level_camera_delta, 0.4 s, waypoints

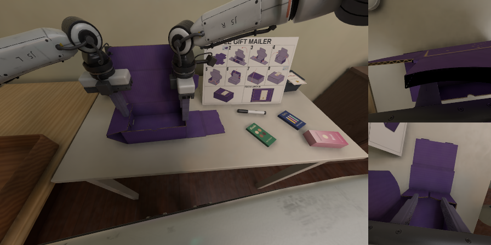R 0 365 350, 0 100 1, 12 1 -99, 61. L -231 354 330, 0 100 0, 99 0 12, 0. Base. Camera 1236, 0 78 62, 100 0 0

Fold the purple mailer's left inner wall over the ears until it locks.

R502512501499500500501 L500529501500500500500 B500500500
